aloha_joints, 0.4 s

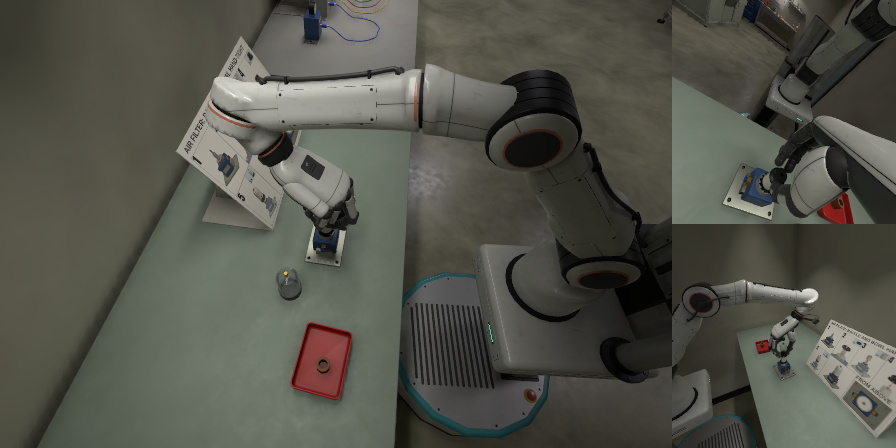R joints 9 38 64 -58 151 124, 579 -88 134, 0 2 -100, -96 27 0, 27, tips 22 44 176, 33 92 178, 8 93 177, -14 61 80, -31 59 72. Torso joints 486. Base. Camera 543 300 722, 2 -53 -85, -100 -5 1
[0.164, 0.670, 1.125, -1.004, 2.634, 2.166, 0.20, 0.022, 0.044, 0.176, 0.033, 0.092, 0.178, 0.008, 0.093, 0.177, -0.014, 0.061, 0.080, -0.031, 0.059, 0.072, 0.486, 0.000, 0.000, 0.000]

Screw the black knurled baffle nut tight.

[0.001, 0.547, 1.323, -1.189, 2.323, 1.735, 0.23, 0.022, 0.040, 0.176, 0.033, 0.092, 0.178, 0.009, 0.093, 0.177, -0.014, 0.057, 0.091, -0.030, 0.056, 0.082, 0.486, 0.000, 0.000, 0.000]
